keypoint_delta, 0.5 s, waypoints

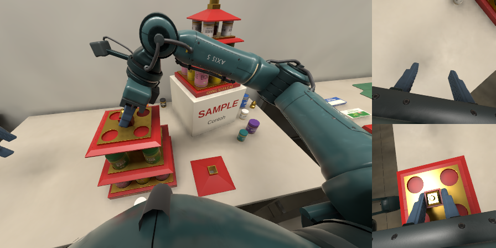R -159 214 247, -54 84 -9, -18 -1 98, 30. L -516 290 216, 13 98 11, 64 0 -77, 61. Base. Head -10 44. Camera 1198, 0 69 72, 100 0 0

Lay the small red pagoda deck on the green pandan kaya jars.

R500545500499499512503499489 L500500500 B500500500
